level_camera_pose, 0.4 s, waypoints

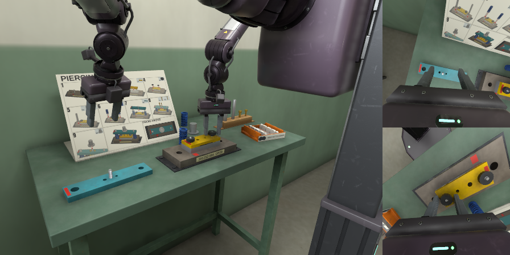R 90 313 841, 0 100 0, -98 0 -19, 38. L -230 209 629, -25 94 24, 68 -1 74, 60. Base. Camera 391, 1 34 94, 100 -4 0
R522578460500600500402500481038 L442552407475594524568499574060 B500500500

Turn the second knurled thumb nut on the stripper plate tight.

R522578460500600500402500481000 B499500500
